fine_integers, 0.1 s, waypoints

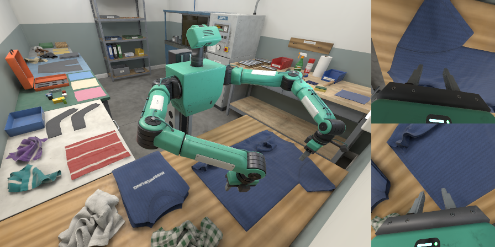R 636 -220 920, -25 6 -97, 49 87 -8, 44. L 716 242 921, -13 0 -99, 0 -100 0, 54. Base. Camera 863 -646 1555, -66 48 -58, 57 82 3
63586,-21980,92003,-7427,-27860,146,4431,71609,24241,92093,-31344,20,1998,5353,0,0,0

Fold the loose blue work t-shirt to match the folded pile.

64488,-22182,91648,-8564,-27752,145,4432,72572,24181,91855,-31337,20,2220,5353,33,-1,0
